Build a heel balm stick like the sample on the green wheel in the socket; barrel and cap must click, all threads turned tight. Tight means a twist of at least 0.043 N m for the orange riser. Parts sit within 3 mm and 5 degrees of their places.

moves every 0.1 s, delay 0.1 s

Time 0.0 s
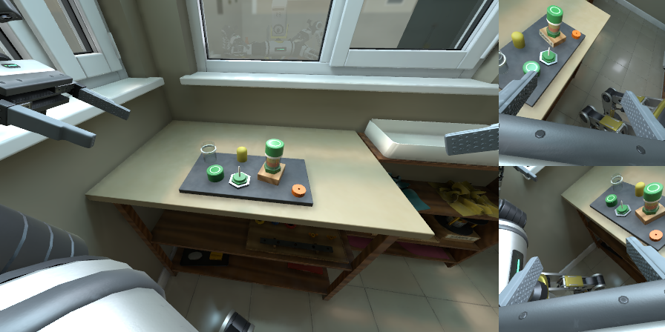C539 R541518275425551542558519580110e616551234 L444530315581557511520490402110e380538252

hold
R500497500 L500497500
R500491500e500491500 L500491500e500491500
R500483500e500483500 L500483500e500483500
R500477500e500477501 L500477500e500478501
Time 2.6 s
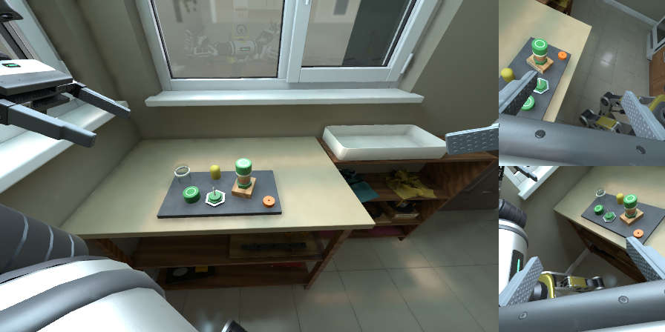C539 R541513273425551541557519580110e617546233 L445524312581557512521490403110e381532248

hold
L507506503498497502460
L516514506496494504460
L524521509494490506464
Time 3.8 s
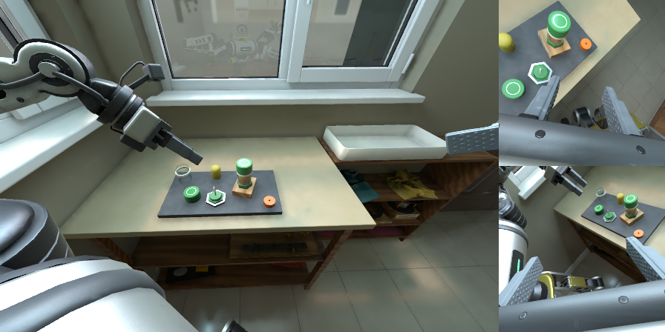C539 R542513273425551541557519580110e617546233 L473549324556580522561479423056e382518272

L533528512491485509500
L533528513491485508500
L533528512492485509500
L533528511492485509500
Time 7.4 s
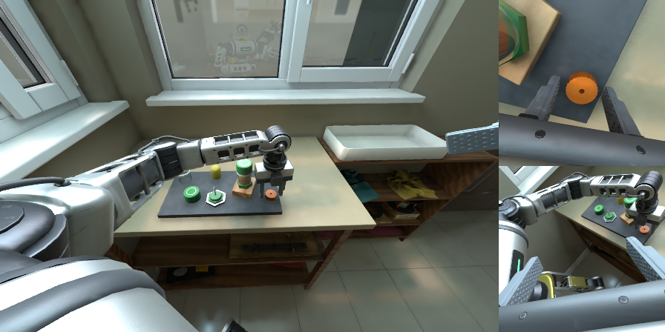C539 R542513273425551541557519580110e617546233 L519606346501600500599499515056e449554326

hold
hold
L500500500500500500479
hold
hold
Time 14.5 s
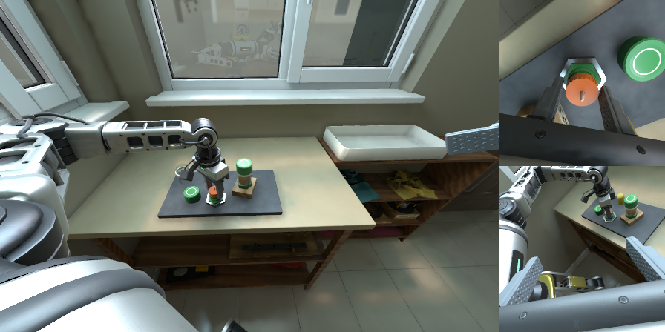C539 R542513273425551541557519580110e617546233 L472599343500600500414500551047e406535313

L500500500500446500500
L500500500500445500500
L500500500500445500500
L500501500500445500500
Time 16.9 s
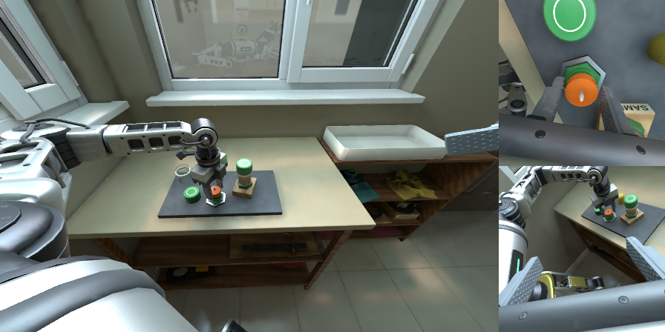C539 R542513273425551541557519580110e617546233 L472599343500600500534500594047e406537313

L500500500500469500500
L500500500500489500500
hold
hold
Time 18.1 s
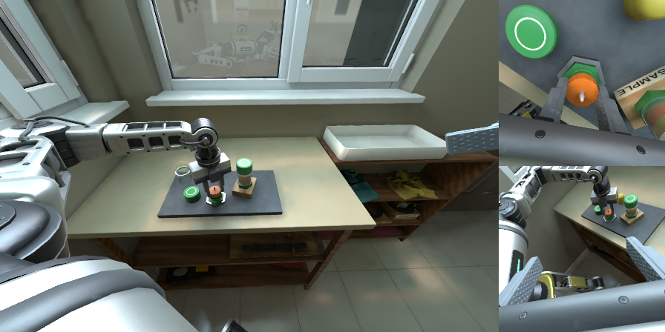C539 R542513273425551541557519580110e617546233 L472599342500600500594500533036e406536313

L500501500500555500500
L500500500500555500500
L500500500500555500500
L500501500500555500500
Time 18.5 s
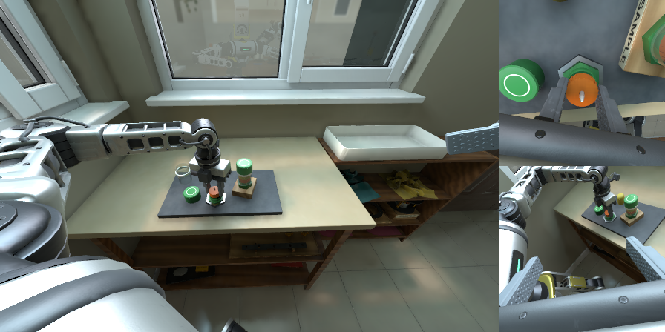C539 R542513273425551541557519580110e617546233 L472599342500600500592500462036e406536313

L500501500500555500500
L500501500500555500500
L501501500500555500500e501498501
L501501500500555500500
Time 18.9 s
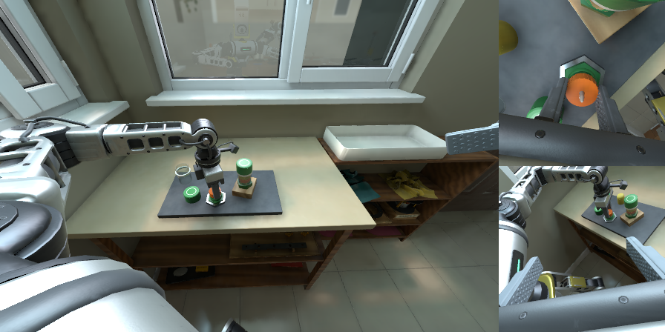C539 R542513273425551541557519580110e617546233 L472599342500600500534500406036e406536313

L500501500500555500500
L500501500500555500500
L500501500500554500500
L501501500500554500500
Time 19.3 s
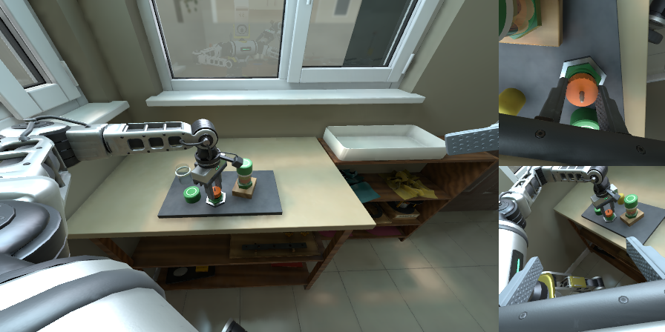C539 R542513273425551541557519580110e617546233 L472600342500600500453500412036e406536313

L501501500500555500500
L500501500500555500500e501497501
L500501500500555500500
L500501500500555500500
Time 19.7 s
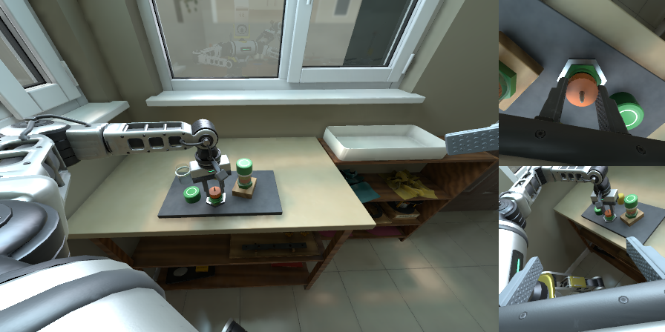C539 R542513273425551541557519580110e617546233 L472600342500600500401500485036e406535313

L500501500500555500500
L500501500500555500500
L500501500500555500500
L500501500500551500500
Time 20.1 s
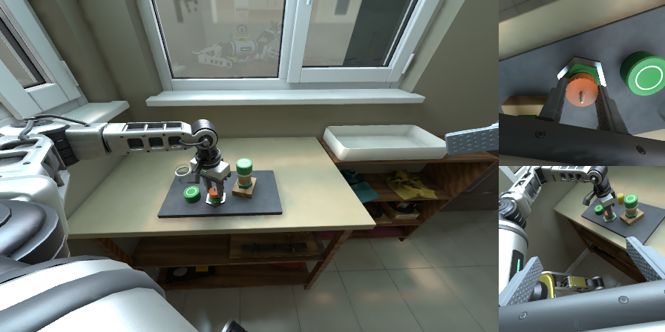C539 R542513273425551541557519580110e617546233 L472600342500600500423500564036e406535313

L500501500500532500500
hold
hold
L500500500500500500500
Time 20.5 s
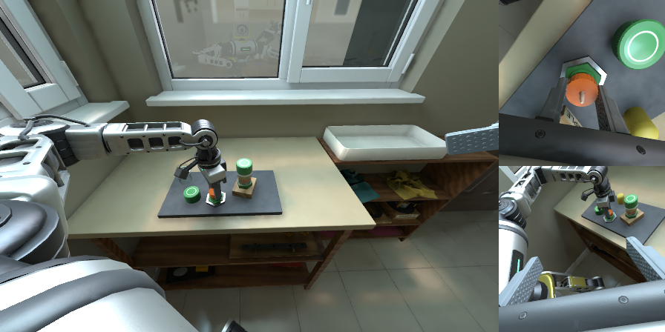C539 R542513273425551541557519580110e617546233 L472600342500600500444500583036e406535313

hold
L500500500500497500510
L500500500500484500500
L501500500500468500500e500496501
L500500500500455500500
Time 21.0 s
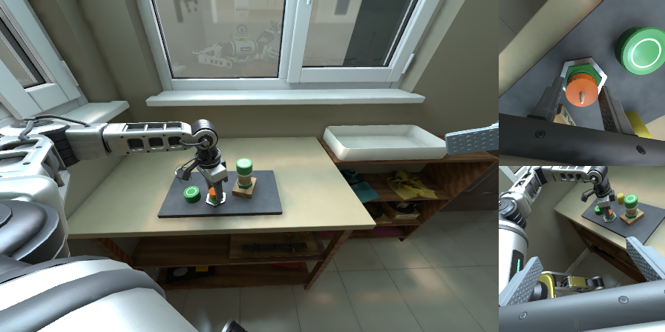C539 R542513273425551541557519580110e617546233 L472600342500600500431500572046e406535313

L500500500500448500500
L500500500500446500500
L500500501500446500500
L500500500500445500500
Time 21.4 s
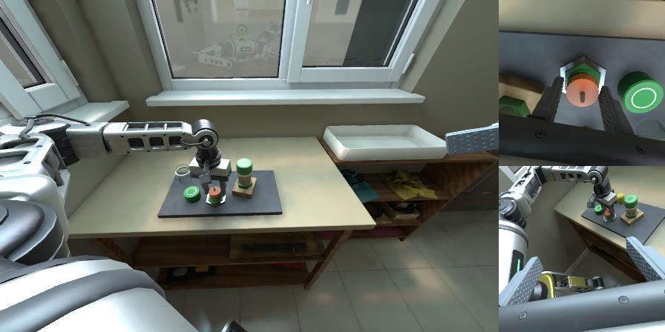C539 R542513273425551541557519580110e617546233 L472600342500600500400500503046e407535314

L500500500500445500500
L500500500500445499500
L500500500500445499500
L500500500500445500500
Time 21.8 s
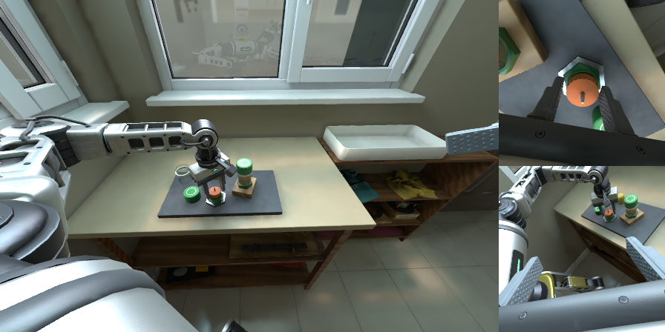C539 R542513273425551541557519580110e617546233 L472600342500600500439500421046e406536313

L500500500500445500500
L500500500500445500500e501497501
L500500500500445500500
L500499500500445500500
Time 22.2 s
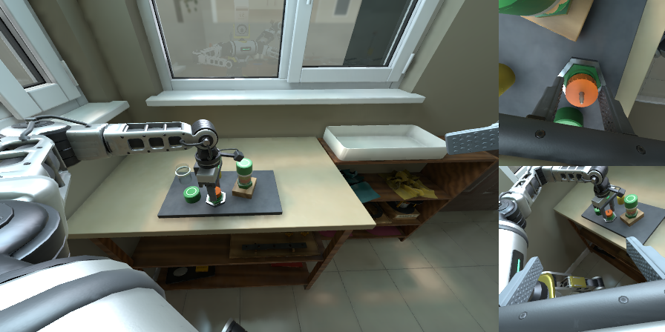C539 R542513273425551541557519580110e617546233 L472600342500600500518500402046e406535313

L500500500500445500500
L500500500500445500500
L500500500500446500500
L500500500500446500500
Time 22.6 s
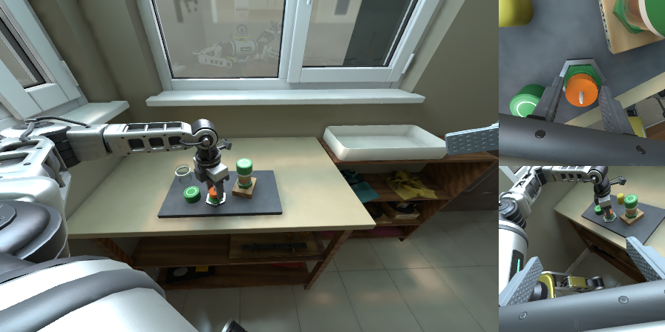C539 R542513273425551541557519580110e617546233 L472600342500600500585500447046e406536313

L500500500500445500500
L500500500500445500500
L500500500500445500500
L500500500500445500500e501498501
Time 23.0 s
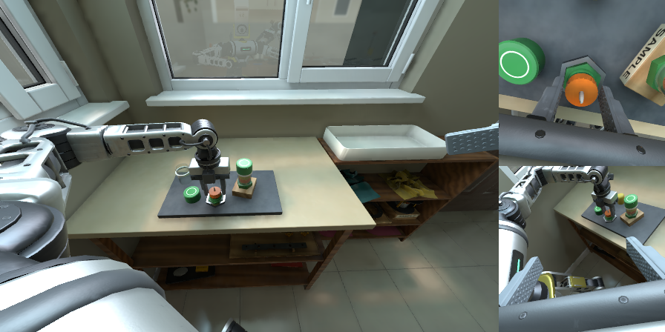C539 R542513273425551541557519580110e617546233 L472600342500600500599500517046e406537313

L500500500500445500500
L500499500500445500500
L500500500500445500500
L500500500500445500500
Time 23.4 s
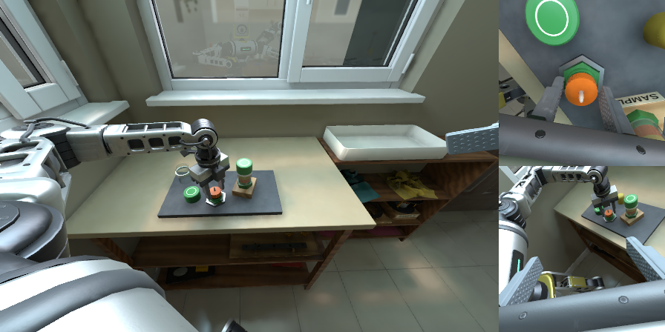C539 R542513273425551541557519580110e617546233 L472599342500600500544500590046e406537313

L500500500500449500500
L500500500500468500500
hold
hold
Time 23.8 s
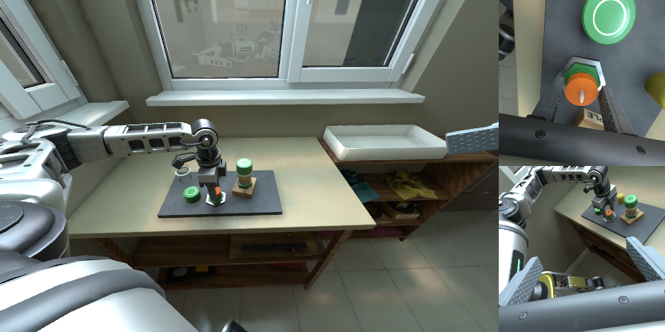C539 R542513273425551541557519580110e617546233 L472599342500600500497500600046e406537313

hold
L500500500499517500489
L500500500499535500500
L500500500500546500500
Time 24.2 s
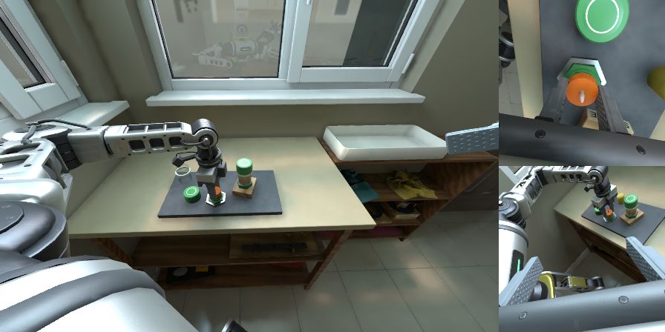C539 R542513273425551541557519580110e617546233 L472600342500600499522501597036e406537313

L500500500500551500500e499497500
L500501500500554499500
L500501500500555499500
L500501500500555500500
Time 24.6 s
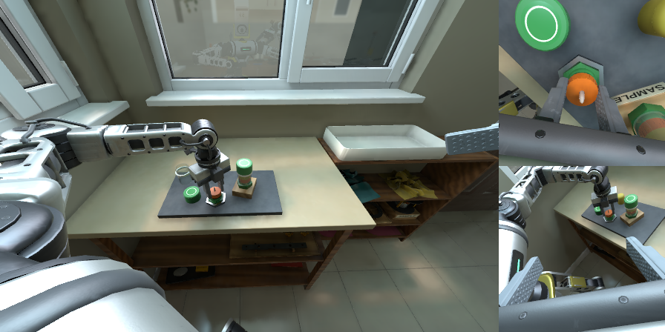C539 R542513273425551541557519580110e617546233 L472600342500600500586500552036e406537313

L500501500500555500500
L500501500500555500500
L500501500500555500500
L500501500500555500500e500495501
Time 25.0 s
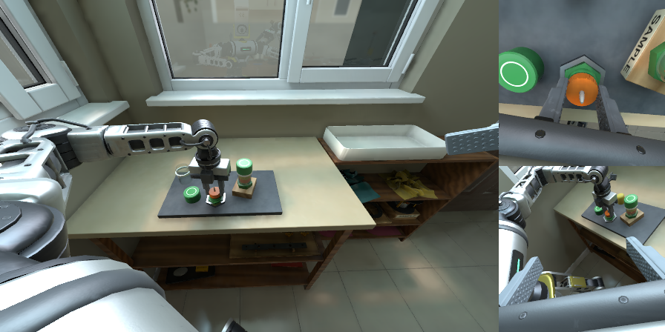C539 R542513273425551541557519580110e617546233 L472600342500600500596500471036e406537313

L500501500500555499500
L500501500500555499500
L501501500500555500500
L501501500500555500500
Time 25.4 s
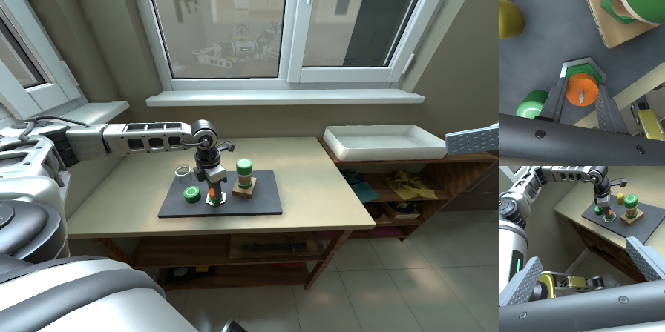C539 R542513273425551541557519580110e617546233 L472600342500600500543500410036e406536313

L500501500500555500500
L500501500500555499500
L500501500500555500500
L501501500500554500500
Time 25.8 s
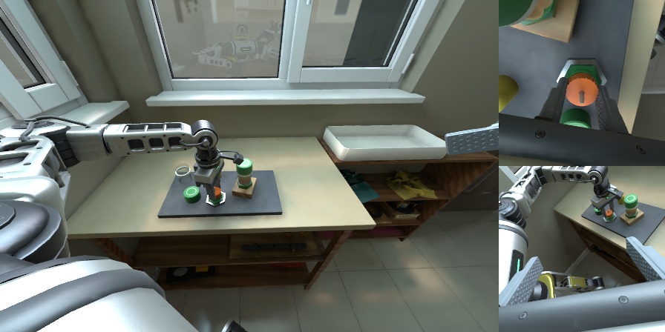C539 R542513273425551541557519580110e617546233 L472600342500600500462500408036e406536313

L501501500500554500500
L500501500500555500500
L500501500500555500500e501497501
L500502500500555500500
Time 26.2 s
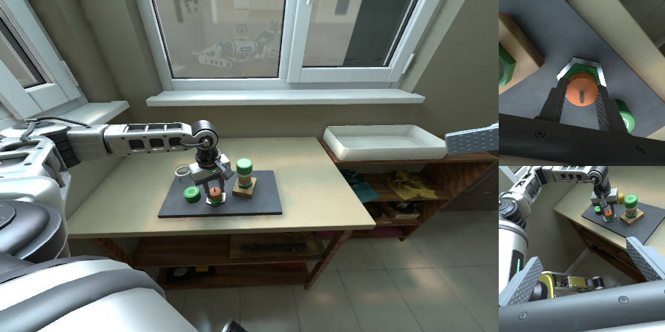C539 R542513273425551541557519580110e617546233 L472600342500600500406500466036e407535313

L500502500500555500500
L500502500499555500500
L500502500499555500500
L500502500500555500500
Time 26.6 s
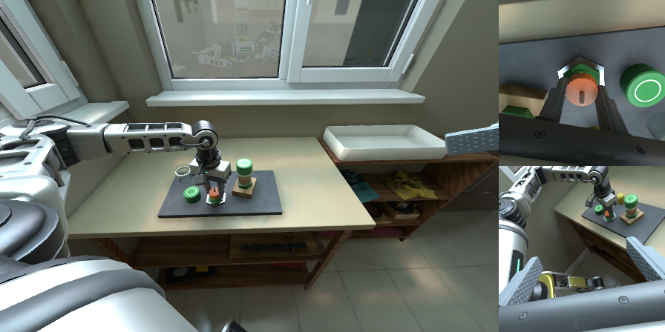C539 R542513273425551541557519580110e617546233 L472601343500600500407500537036e407535313

L500502500500551500500
L500502500500532500500
L500501500500511500500
hold
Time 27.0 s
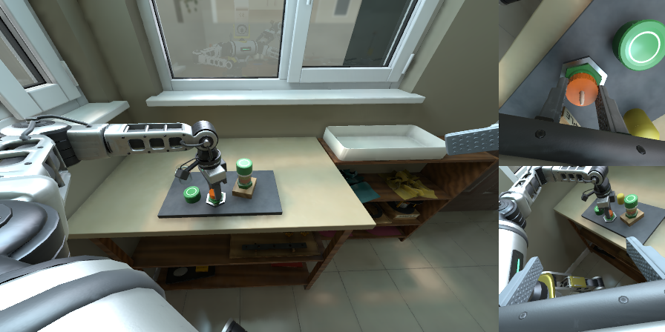C539 R542513273425551541557519580110e617546233 L472601343500600500445500583036e407535313

hold
L500501500500482500510
L500501500500464500500
L500501500500453500500e501498501
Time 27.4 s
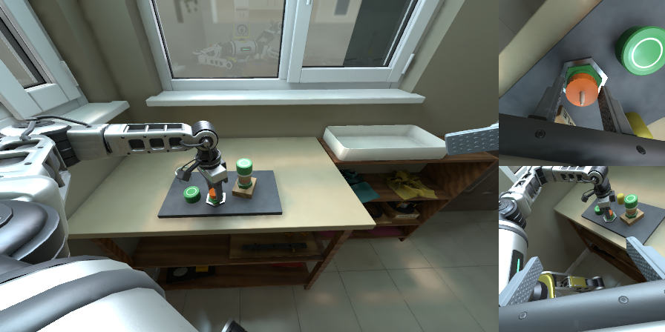C539 R542513273425551541557519580110e617546233 L472601342500600500425500566046e407536313

L500500500500448500500
L500499500500446500500
L500500500500445500500
L500500500500445500500
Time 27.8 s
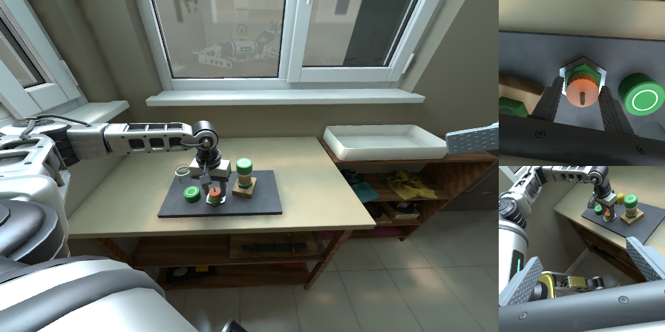C539 R542513273425551541557519580110e617546233 L472601342500600500400500491046e407535313

L500500500500445500500
L500500500500445500500
L500500500500445500500
L500500500500445500500e499497500
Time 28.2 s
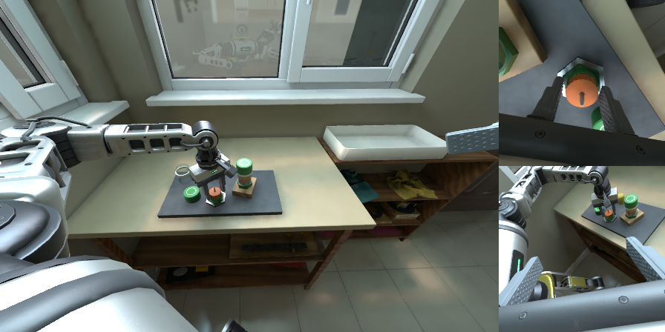C539 R542513273425551541557519580110e617546233 L472601342500600500432500427046e407536313

L500500500500445500500
L500500500500445500500
L499500500500445500500
L500500500500445500500
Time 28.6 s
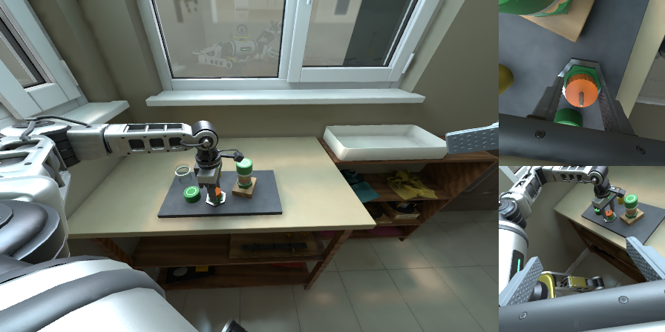C539 R542513273425551541557519580110e617546233 L472601342500600500519500402046e406536313

L500500500500445500500
L500500500500446500500
L500500500500446500500
L500500500500445500500
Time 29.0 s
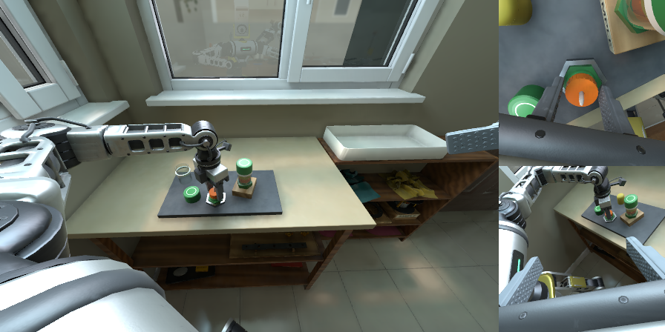C539 R542513273425551541557519580110e617546233 L472601342500600500579500439046e406536313

L500500500500445500500
L500500500500445500500e501497501
L500499500500445500500
L500499500500445500500
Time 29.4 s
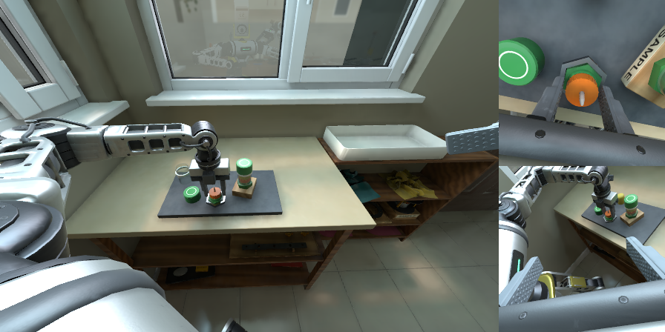C539 R542513273425551541557519580110e617546233 L472600342500600500596499528046e406536313

L500501500499445500500
L501500500500445500500
L500500500500445500500
L500500500500445500500
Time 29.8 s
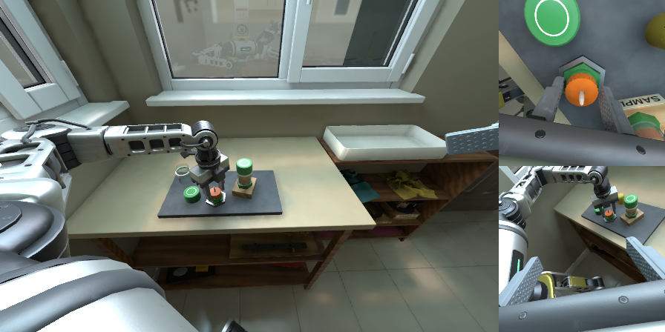C539 R542513273425551541557519580110e617546233 L472601342500600500544500590046e406537313

L500500500500449500500
L500500500499469500500
L500500500499489500500
hold
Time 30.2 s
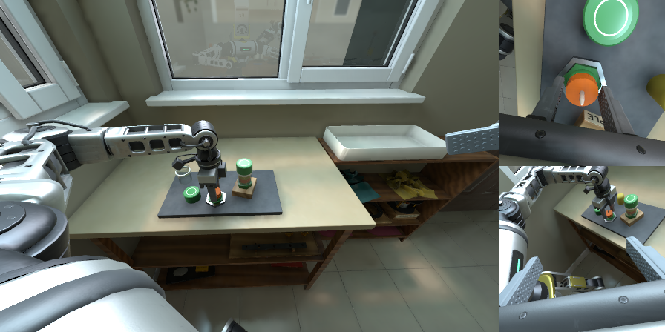C539 R542513273425551541557519580110e617546233 L472601342500600500496501600046e406538313

hold
L500500500501516500489
L500500500501532501500
L499500500500544501500
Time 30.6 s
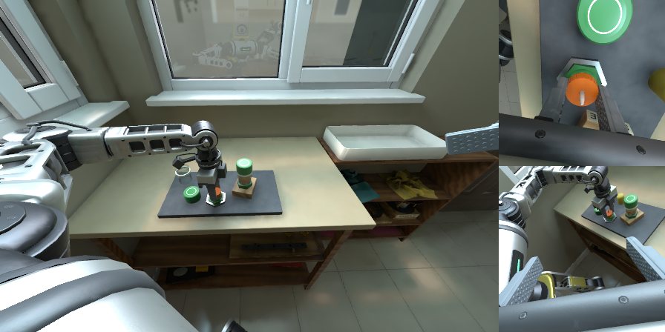C539 R542513273425551541557519580110e617546233 L472601342500600500519500598037e406538313

L500500500500551500500e501497501
L500500500500554500500
L500500500500555500500
L500500500500555500500
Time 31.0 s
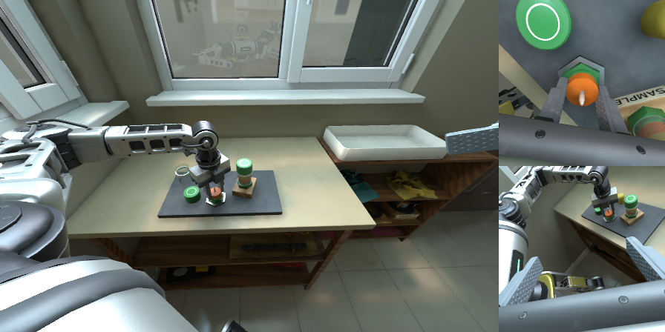C539 R542513273425551541557519580110e617546233 L472601342500600500578500563037e406537313

L500501501500555500500
L500501501500555500500
L500500500500555500500e501497501
L500500500500555500500
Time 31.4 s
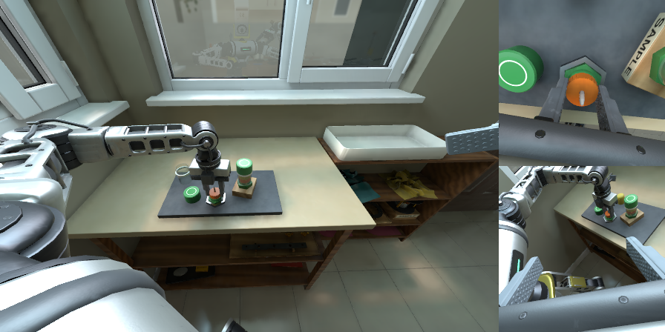C539 R542513273425551541557519580110e617546233 L472601342500600500597500474037e407537313

L500500500500555500500
L500501500500555500500
L500501500500554500500
L500500500500547500500
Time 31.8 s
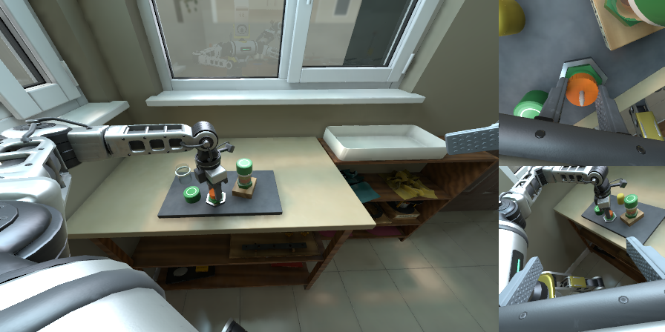C539 R542513273425551541557519580110e617546233 L472601342500600500546500411037e406537313

L500500500500540500500
L500500500500534500500
L500500500500527500500
L500500500500516500500
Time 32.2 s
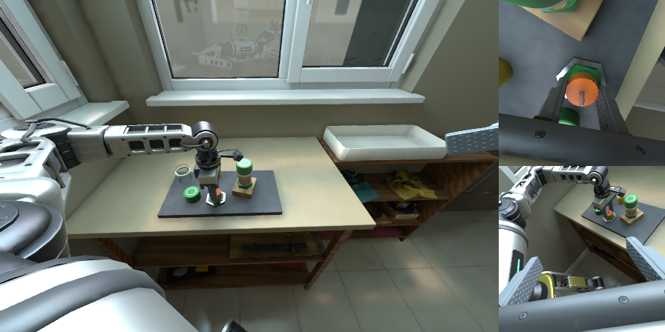C539 R542513273425551541557519580110e617546233 L472601342500600500497500400038e406537313

hold
L501501500500501500496
hold
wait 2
L500500500500509500500
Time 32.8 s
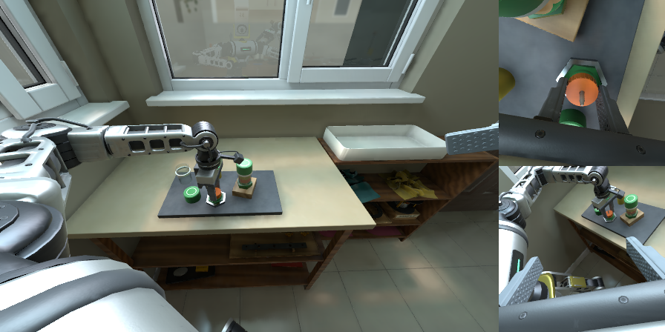C539 R542513273425551541557519580110e617546233 L472601342500600500492500400038e406537313

L500500500500519500500e501497501
L500500500500533500500
L500500500500541500500
L500500500500528500500
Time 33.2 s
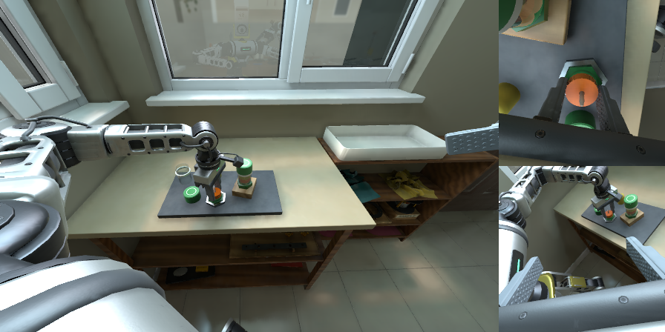C539 R542513273425551541557519580110e617546233 L472601342500600500465500406038e406536313

hold
L500500500500503500500
hold
hold
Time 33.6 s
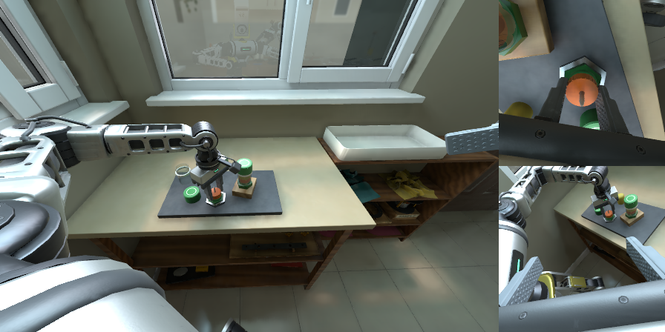C539 R542513273425551541557519580110e617546233 L472601342500600500444500417037e406536313

L500500500500501500519
hold
hold
hold
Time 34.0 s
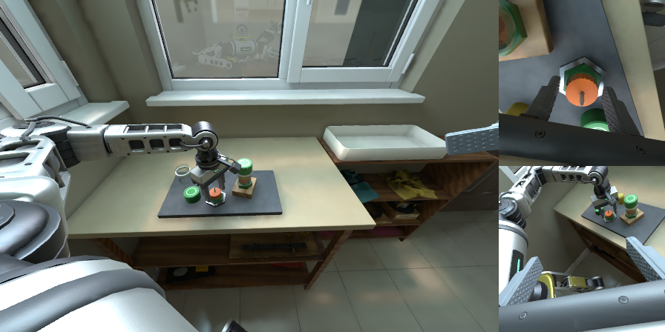C539 R542513273425551541557519580110e617546233 L472601342500600500443500418056e406536313

hold
L500494500500497499500
L501488500500492498500
L501482501500488497500
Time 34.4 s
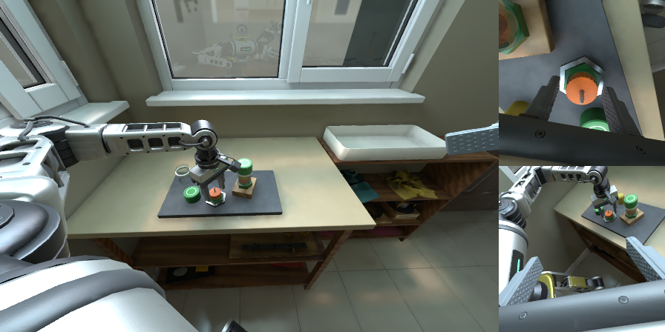C539 R542513273425551541557519580110e617546233 L472599342501600500447501415056e406535313

L501480502500486496500
L500480505500485495500
L500482507500483495500
L500486509500483495500
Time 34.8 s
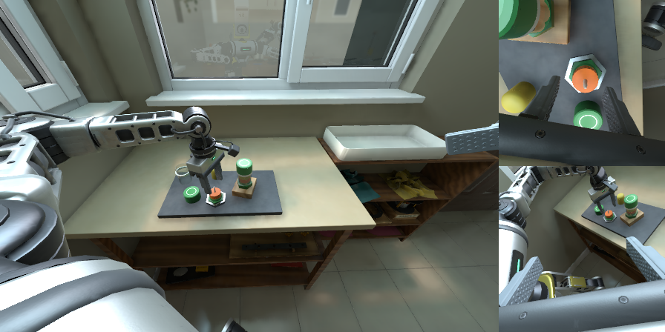C539 R542513273425551541557519580110e617546233 L472590344508600501469504405056e403533311

L499489512500483495500
L498491514500483495500
L498493515500483495500
L498496516501483495500
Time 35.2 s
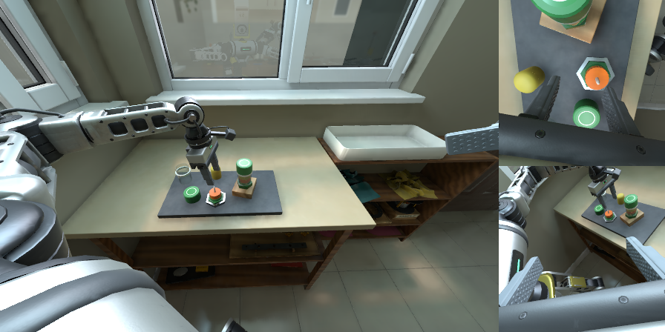C539 R542513273425551541557519580110e617546233 L471586350515599505495505400056e402532309

L498498517501483495500
L497500519500483496500
L497502520500484495500
L498503520500484495500
